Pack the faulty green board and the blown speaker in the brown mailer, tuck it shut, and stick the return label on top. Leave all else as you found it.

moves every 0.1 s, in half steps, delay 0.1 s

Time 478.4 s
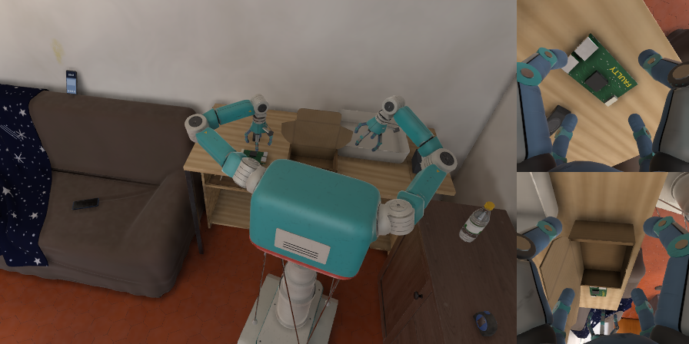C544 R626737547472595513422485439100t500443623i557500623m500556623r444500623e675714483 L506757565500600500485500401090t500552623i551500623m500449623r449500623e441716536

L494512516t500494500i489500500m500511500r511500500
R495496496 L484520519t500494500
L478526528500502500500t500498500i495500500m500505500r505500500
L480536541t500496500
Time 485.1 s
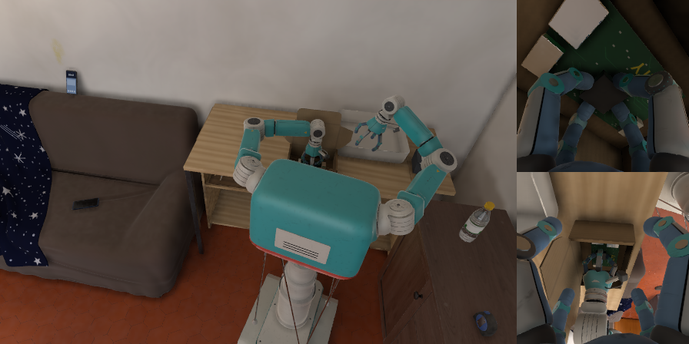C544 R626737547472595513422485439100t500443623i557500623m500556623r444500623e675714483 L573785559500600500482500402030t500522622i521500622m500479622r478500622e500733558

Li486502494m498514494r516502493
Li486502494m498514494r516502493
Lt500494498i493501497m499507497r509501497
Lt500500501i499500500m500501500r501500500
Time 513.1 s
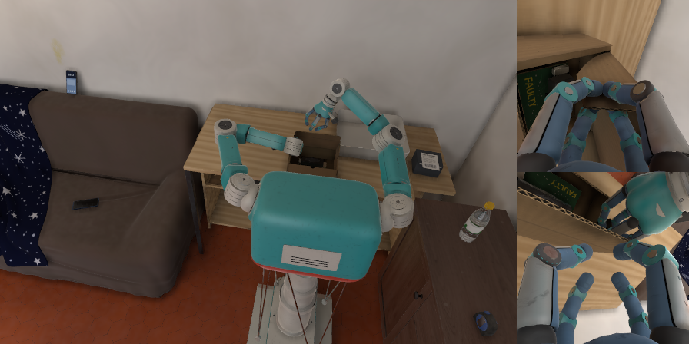C544 R566726557458591498416462539032t500477623i523500623m500522623r477500623e633707509 L549757557515563576426456551002t500509622i509500623m500493623r492500623e470719532

Rt500503500i497500500m500496500r503500500 Lt500494497i490502495m502508496r509502495
Rt500503499i495500498m500494498r506500498 Lt500498499i496501499m501503499r503501499
Rt500513494i481500491m500480490r520500491 L499498498501502502500t500501500i501500500m500499500r499500500
R500498497t500501500i498500500m500497499r502500500 L496498501502506506500t500502500i502500500m500498500r498500500
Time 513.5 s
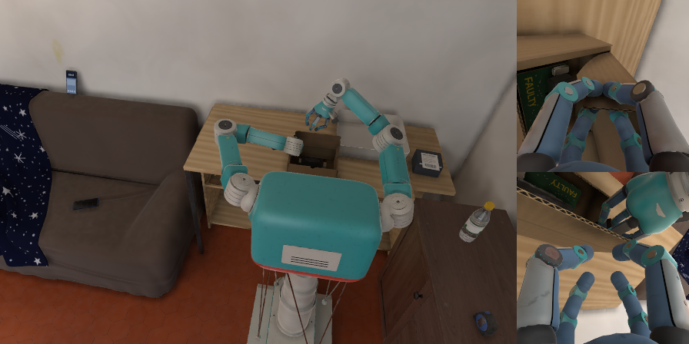C544 R566726557458591499416462540027t500479623i521500622m500520623r479500623e633707509 L549757557515563576426456551003t500509622i509500623m500493623r492500623e470719533

R499498496t500509497i488500495m500487494r512500495 L494498502502510510500t500503500i503500500m500497500r497500500
R499498496500502500500t500496504i507500505m500509505r492500505 L491498501504514517500t500504500i504500500m500496500r496500500
R499498496t500502499i497500499m500497499r504500499 L490498500504516519500t500514500i513500499m500484499r485500499
R501500494500500500500t500495503i509500505m500510505r492500504 L490496497503512515500t500521501i524500499m500478500r479500500
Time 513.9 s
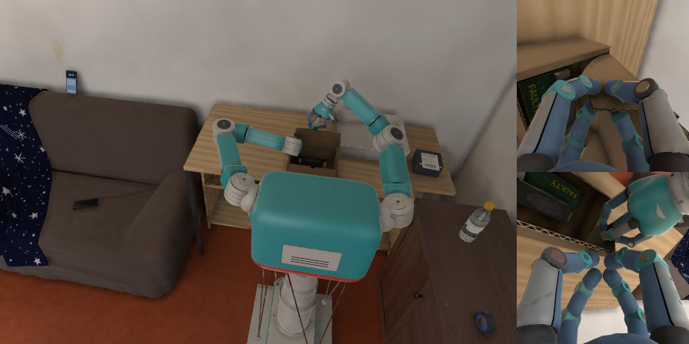C544 R566726557458591499417462540009t500487620i510500619m500509619r489500619e633707509 L547757557515563576433450555009t500512622i513500623m500490623r489500623e469718532

R500500493500498500500i509500504 L493492490501508509500t500526501i534500497m500473500r473500500
R498502490502496499500i511500505 L494480477t500527500i532500499m500471500r472500500
R496504488503492500500i509500503m500503501 L492466464t500525500i526500500m500472500r472500500
R497504485506490501500i507500502 L488458452t500516500i514500501e495468496
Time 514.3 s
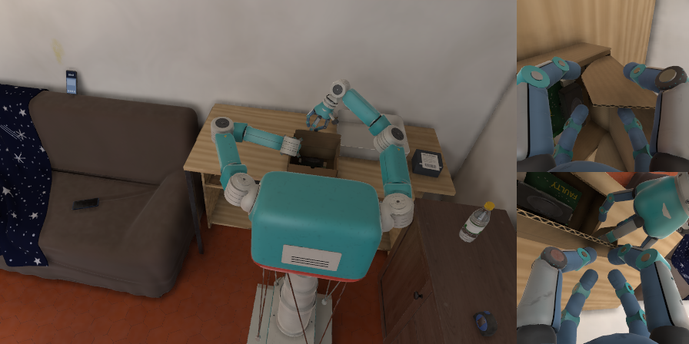C544 R566727556459591499416462539022t500482623i517500623m500518623r483500623e634707509 L546755555516563576441444558062t500539624i542500622m500464623r464500623e467715531

R497504485506490501500 L481458452499502498500
R498504484504490499500 L466468470495510496500
R497506482504490499500i502500501 L450482489490516492500
R495510479507486500500 L435494509486522490500
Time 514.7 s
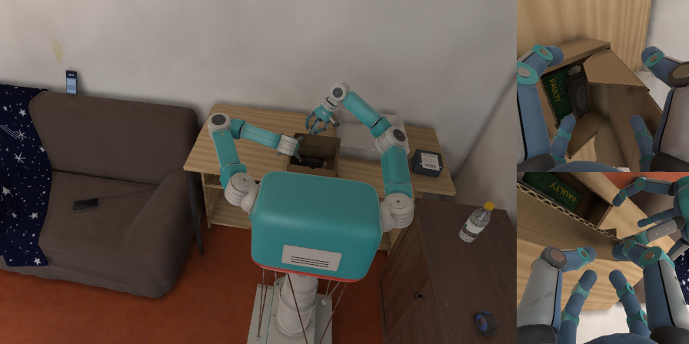C544 R566728553458591499414461531023t500482623i522500624m500518623r482500623e636709509 L541748547519564575442446561097t500555624i555500623m500445623r445500623e462710529

R494514475512482499500i501500500 L433502520484528492500
R493524463519476496500i502500501 L441504531483528490500
R491534453527470496500i501500500e535520495 L459504543482528488500
R492546447533464494500 L492502562484530487500
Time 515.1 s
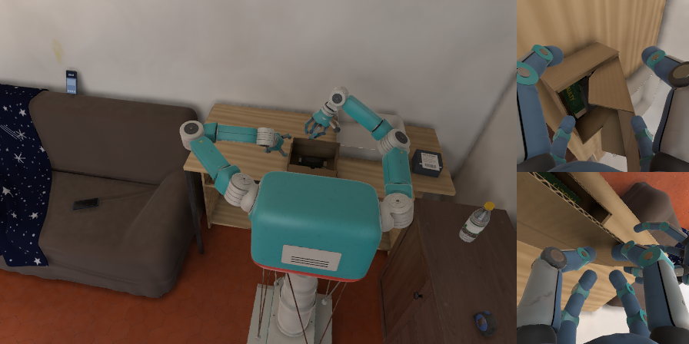C544 R564732548459591502410460516023t500482623i521500624m500518623r482500623e640712509 L529748550536570561452458577097t500555624i556500623m500444623r444500623e437711514

R492556444539458492500 L523500577484530487500
R494568443544454489500i501500500 L540502584482530488500e535518536
R494572443545454488500 L545504585483530490500e551522548
R493568451542462487500i501500501 L551502576485530489500
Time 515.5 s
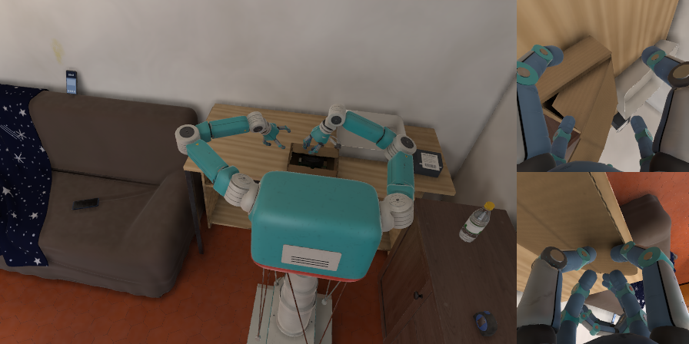C544 R562744537462591516409466477023t500482623i519500623m500518623r482500623e648718507 L532749565555573541467473591097t500555624i556500623m500444623r444500623e436714514

R495560462538474488500 L559502563485528489500
R496556471532486490500 L573506541486526490500
R497548478527494493500 L584508522487522492500
R497538485523504498500 L590506510487520492500
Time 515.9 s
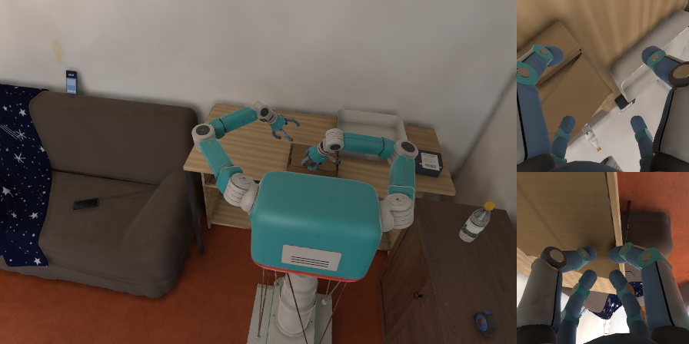C544 R561758529465587534414485451023t500482623i518500623m500518623r482500623e651724506 L546750579567571519486487598097t500555624i556500623m500444623r444500623e452721526

R496530491518510502500i500500499 L593506503489522491500
R498520494512512504500i499500499 L594508502489522491500
R498512497508508501500 L587508502490518492500
R498504497504504502500 L567504502491514494500
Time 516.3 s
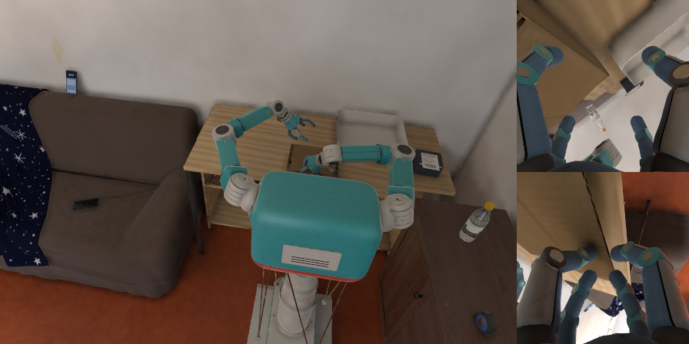C544 R561765527468581548412492454023t500482623i519500623m500518623r482500623e650728507 L566752580573568501501497600097t500555624i556500623m500444623r444500623e472726533

Rt500499500 L544502501495510496500
L522500499
L507498500499500498500
hold
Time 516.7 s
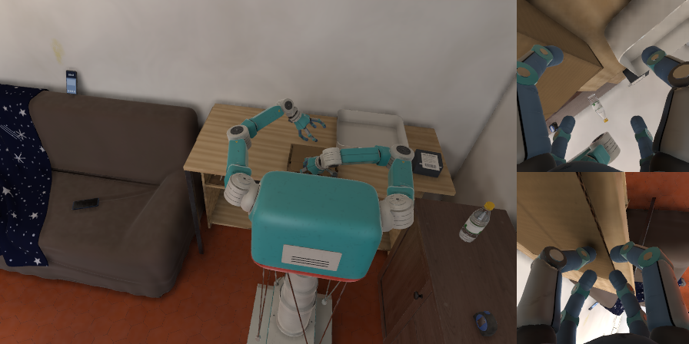C544 R561766527468580550411492455024t500481623i519500623m500518623r482500623e650729507 L577753580575565492509501600097t500555624i556500623m500444623r444500623e485728535

L499496498500500500500
hold
hold
R500500500
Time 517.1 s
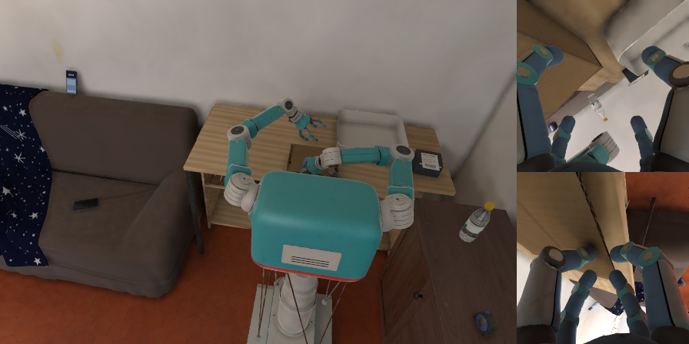C544 R561766527468580550411492455024t500481623i519500623m500518623r482500623e650729507 L577753581575565492509502600097t500555624i556500623m500444623r444500623e485728535

L497496500
hold
hold
hold
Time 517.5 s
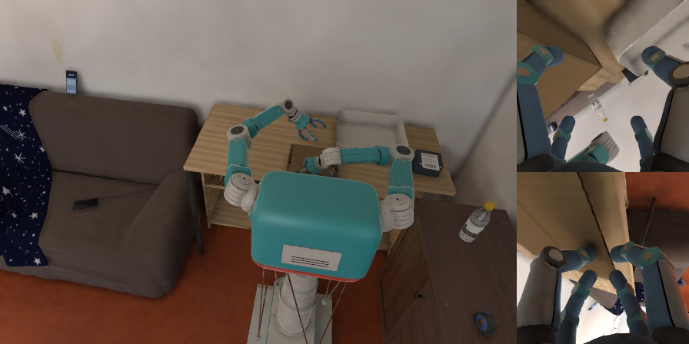C544 R561766527468580550411492455023t500482623i519500623m500518623r482500623e650729507 L576753581575565492509502600097t500555624i556500623m500444623r444500623e485728535

R502508496509492491500 L500506493512500499500t500506500i505500501m500495500r495500500
R504520495517482483500 L502516489519500496500
R504530492525472477500 L501522492509500499500i504500500
R506534491529466472500 L502524499493500500500
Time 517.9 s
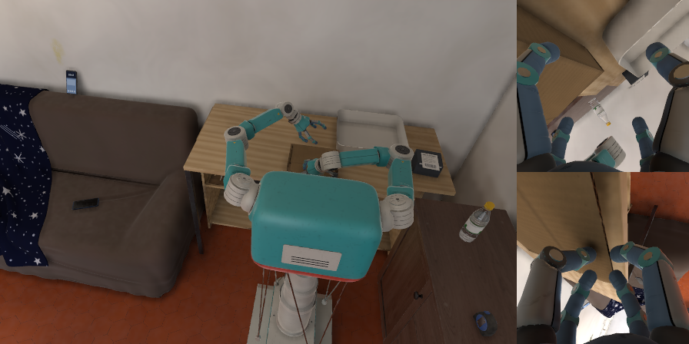C544 R561769526470579554415503447023t500482623i519500623m500518623r482500623e649729507 L577756580576565497509494599106t500560624i560500624m500441623r440500623e482729534

R508534494532460465500 L502522503482500503500
R508534497534456461500 L502516503482500503500
R509534499533454457500 L502506499490500502500
R511532502534454454500t500497501 L499500496
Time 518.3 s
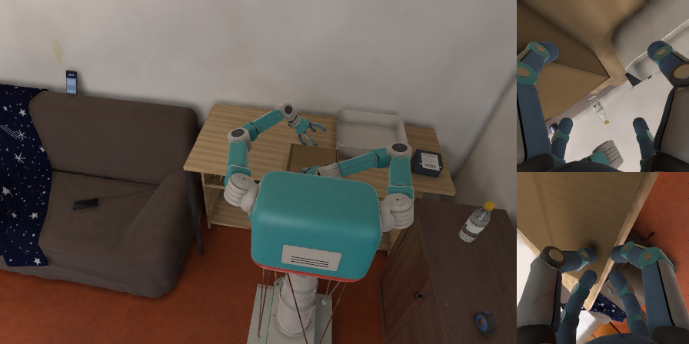C544 R563777526471571565445543429023t500482622i519500623m500518623r482500623e647725508 L577760580575565490509505599108t500561624i560500623m500440623r440500623e486732534

R512530506531454454500 L497498495
R514524510527456454500 L498498494
R513518515523462459500t500498501
R512512516519470465500 Li501500500
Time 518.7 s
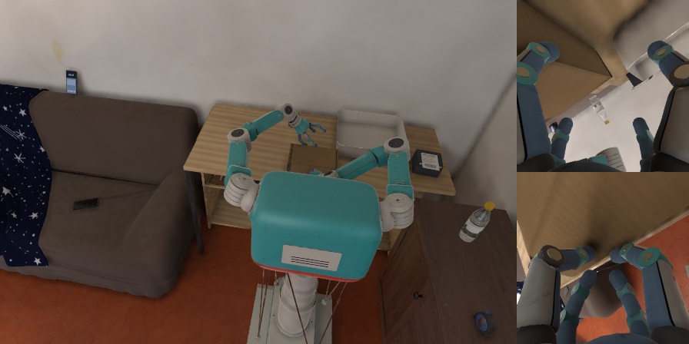C544 R565782527472566570483568429025t500480623i518500623m500518623r482500623e645721508 L577760580575565490509504599108t500561624i560500623m500440623r440500623e485731534

R510500518515482477500t500500501i501500501
R504486517512492489500
R503472518507502500500t500501501
R500464517504510509500i503500501
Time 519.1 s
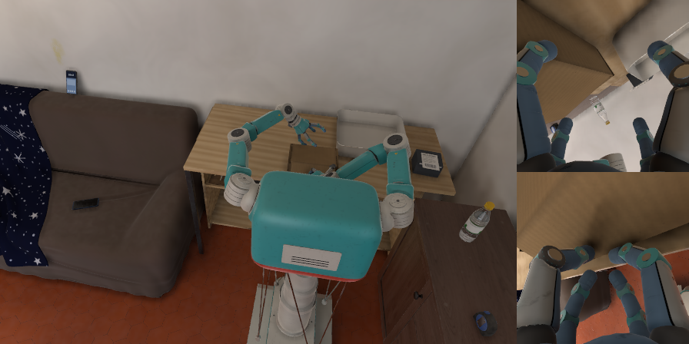C544 R567782529472563573502576435025t500480623i517500623m500518623r482500623e644716508 L576760580575566490510504599108t500561624i562500623m500440623r440500623e485731534

R498460518503516518500
R497460520500522524500
R499462523496524530500t500499500e510502498 Li498500501
R498464526496526532500
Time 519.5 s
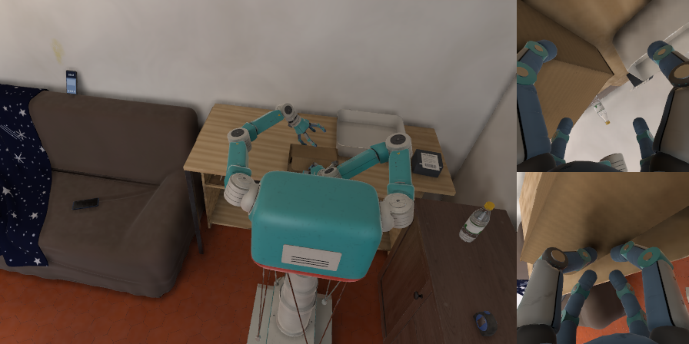C544 R566774533473559576483575436022t500483623i520500623m500518623r482500623e646715508 L577760580575566490510504599108t500561624i562500623m500440623r440500623e485731534

R498464528494532541500t500497501
R495466528492536547500t500496502
R496466530490536549500t500494502i499500500 Li497500500
R496468530490536549500t500493503
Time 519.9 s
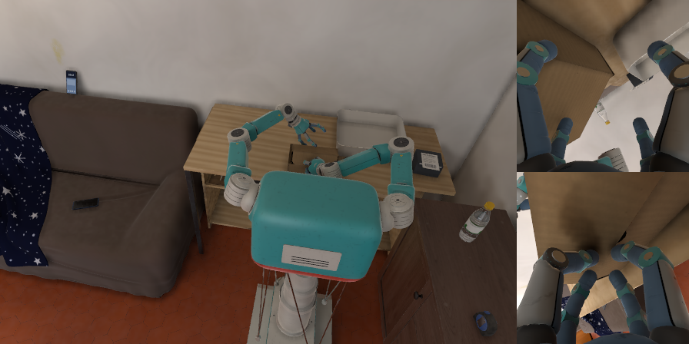C544 R566768538474555579448561441020t500485622i520500624m500518623r482500623e648719507 L577760580575566490509504599108t500561624i562500623m500440623r440500623e485731534

R496470530491536543500t500492503
R498476526492532537500t500492503
R499484520494522526500 L501496492502500499500
R501492512498512514500t500492503 L502498489507500500500
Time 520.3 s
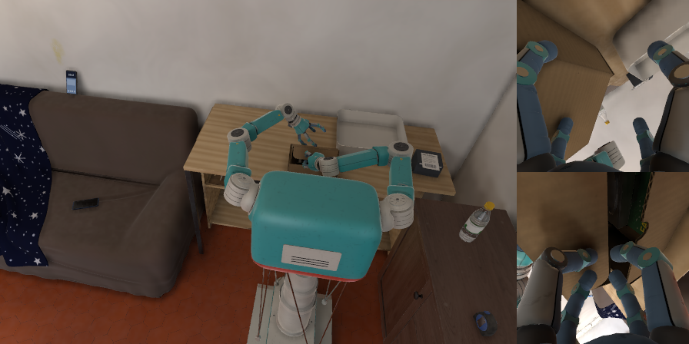C544 R565763543477553582421539453021t500484622i519500624m500518623r482500623e649725507 L577760580575565490509504599107t500561624i561500623m500441623r440500623e485731534

R501500504t500492503 L501500487515500497500i497500501m500498500
R501504502500502503500t500492503 L500502486522500497500m500497500
R501506502t500492503 L500504486525500497500m500495500
R502506503 L500506486525500497500i501500500
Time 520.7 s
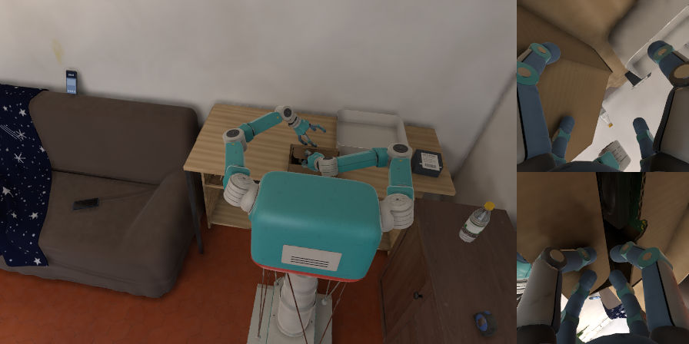C544 R565764544478553582418536454023t500482623i519500624m500518623r482500623e649727507 L576759578577564498509492599104t500561624i559500624m500443623r440500623e480732534

R501506502t500492502 L500508486525500497500m500493500
R501504502t500492502 L500510486527500496500m500492499
R500500500 L499510488527500496500m500490499
R500496500 L500510490523502498500
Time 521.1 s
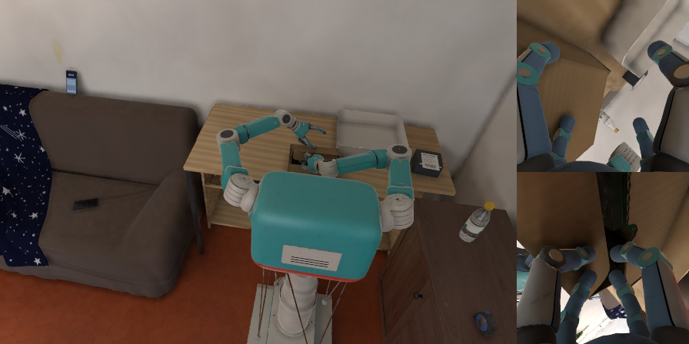C544 R565766543478553582418535454024t500481623i519500624m500518623r482500623e649729507 L576758576579560509508475596104t500561624i560500624m500444624r440500623e473732533

R500494497 L500510490520500498500i501500500m500488498
R501494494 L500512493516500498500
R498492490 L500512493514500500500m500487498
R497490482 L500510493516500501500m500486498
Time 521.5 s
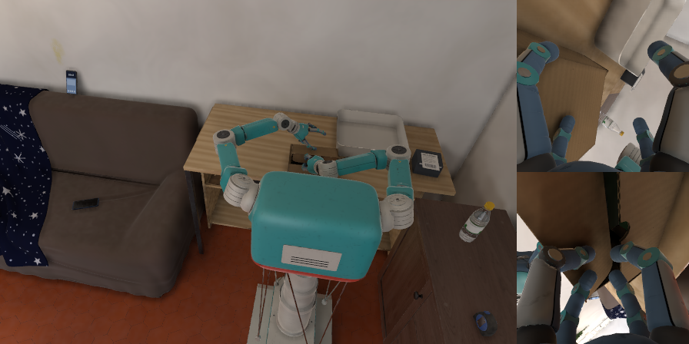C544 R565767541478553582418535454025t500480623i519500624m500518623r482500623e648730507 L576758575581557516507464593104t500561624i560500624m500444624r440500623e469732532

R494490475t500494502 L499510491517500500500m500486497
R494490467 L500508490518500497500m500485497
R493490466 L500504490518502497500
R494492470t500503499 L500498490513502498500m500489497
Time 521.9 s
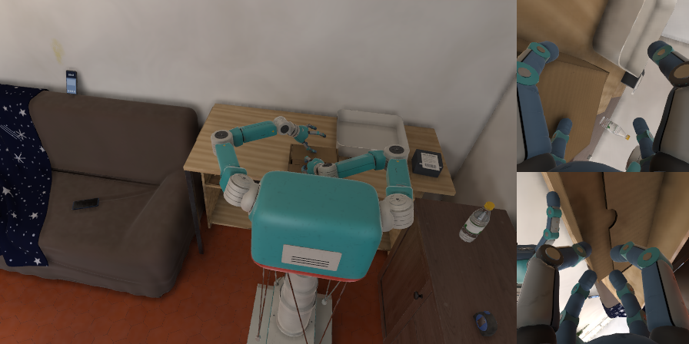C544 R564766535478553582418535455030t500475625i519500624m500518623r482500623e646730508 L576759574581554522506453588110t500561624i560500624m500437623r440500623e467732531

R496494481t500506498 L500498493507500500500m500491497
Lm500492497
Lm500493498
Lm500494498
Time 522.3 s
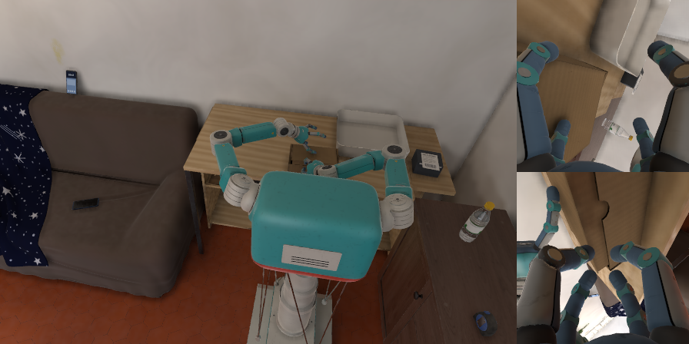C544 R563765532478553582418535455025t500480623i519500624m500518623r482500623e644730508 L576759573582552524506450586112t500561624i560500624m500435623r440500623e466732531

Rt500501500 Lm500495498
Lm500496498
R508494501499502498500t500492500i508500500m500508500r492500500 L497498495503500500500
R522490504498504497500t500492500 L497494492506498498500m500497499
